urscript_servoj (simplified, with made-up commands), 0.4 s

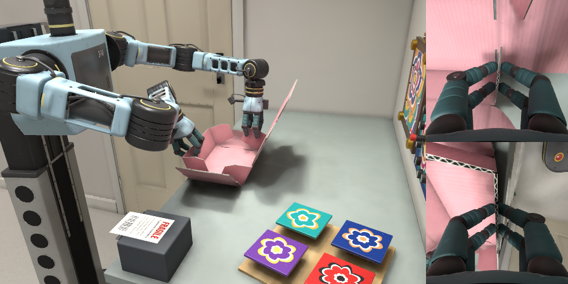R joints 73 5 -98 109 -131 85 118, 350 99 51, 34 14 -93, -93 20 -31, 0, tips 18 -8 129, 19 6 129, -19 6 129, -19 -7 129. L joints 70 44 -75 80 -98 88 111, 534 238 65, -5 -10 -99, 23 97 -11, 2, tips 18 12 128, 19 -6 127, -19 -10 128, -19 8 127. Torso joints 697. Base. Camera 549 -852 517, -13 91 -40, 99 12 -5
right: servoj([1.2696, 0.0841, -1.7026, 1.9104, -2.2811, 1.4921, 2.0513])
right: rq_move(255)
right: set_thumb([0.018, -0.008, 0.129])
right: set_index([0.019, 0.006, 0.129])
right: set_middle([-0.019, 0.006, 0.129])
right: set_ring([-0.019, -0.007, 0.129])
left: servoj([1.2274, 0.7692, -1.3081, 1.4001, -1.7091, 1.5321, 1.9376])
left: rq_move(250)
left: set_thumb([0.018, 0.012, 0.128])
left: set_index([0.019, -0.006, 0.127])
left: set_middle([-0.019, -0.010, 0.128])
left: set_ring([-0.019, 0.008, 0.127])
set_torso([0.697])
set_base([0.000, 0.000, 0.0000])

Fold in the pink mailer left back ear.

right: servoj([1.2696, 0.0842, -1.7027, 1.9118, -2.2813, 1.4918, 2.0512])
right: set_thumb([0.018, 0.002, 0.124])
right: set_index([0.020, -0.011, 0.120])
right: set_middle([-0.018, -0.015, 0.115])
right: set_ring([-0.018, 0.009, 0.121])
left: servoj([1.2576, 0.7549, -1.3334, 1.3544, -1.7575, 1.5132, 1.5336])
left: rq_move(204)
left: set_thumb([0.018, 0.021, 0.130])
left: set_index([0.019, -0.020, 0.129])
left: set_middle([-0.019, -0.021, 0.130])
left: set_ring([-0.019, 0.021, 0.129])
set_base([0.000, 0.000, -0.0004])
